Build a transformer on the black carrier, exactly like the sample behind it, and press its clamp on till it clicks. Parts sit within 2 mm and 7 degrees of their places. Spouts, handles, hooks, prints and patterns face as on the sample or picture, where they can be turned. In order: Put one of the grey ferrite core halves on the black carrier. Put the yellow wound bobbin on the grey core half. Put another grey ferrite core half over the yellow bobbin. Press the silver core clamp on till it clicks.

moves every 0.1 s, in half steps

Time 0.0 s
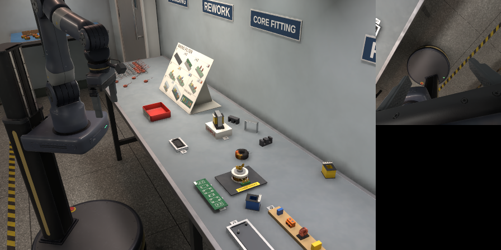C528 R428615503499600500480500402110e376536567

hold
B503497503
B512489510
B523479520
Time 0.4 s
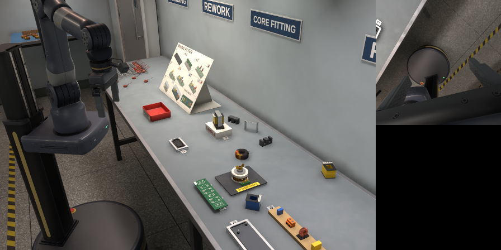C528 R431614502500600500481500402110e377536565

B533470528
B540464534
B542463536
B541464536
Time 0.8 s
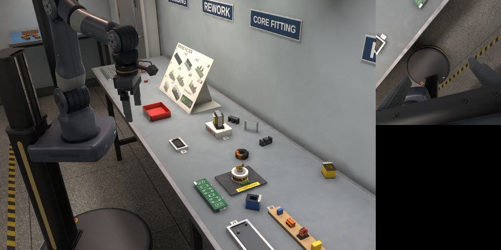C528 R454615492499600500492500400110e392536551

B536468531
B528474525
R497498503 B518483516
B508492507
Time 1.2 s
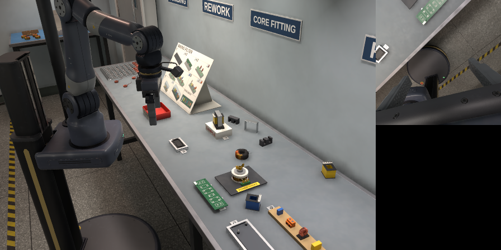C528 R469615487499600500498500400110e405536541

B507492507
B513482515
B523470524
B531460531
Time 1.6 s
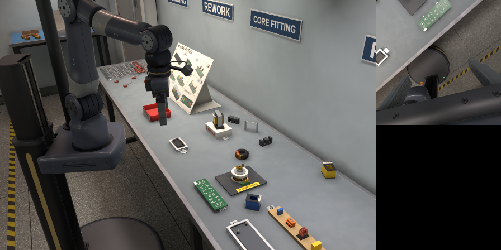C528 R478614484500600500503500400110e411536535

B535455536
B535454538
B532458534
B528464529
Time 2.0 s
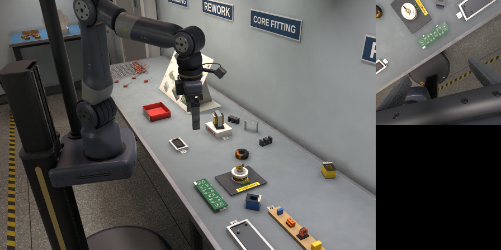C528 R500615475499600500514500401110e427536519

B520474521
B510488511
hold
hold
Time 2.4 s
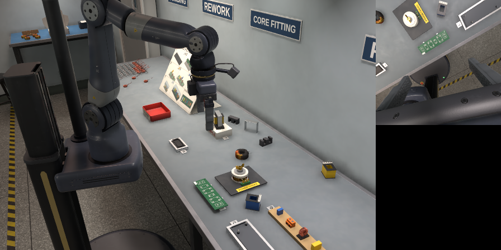C528 R506615474499600500517500401110e434536515

hold
hold
hold
hold
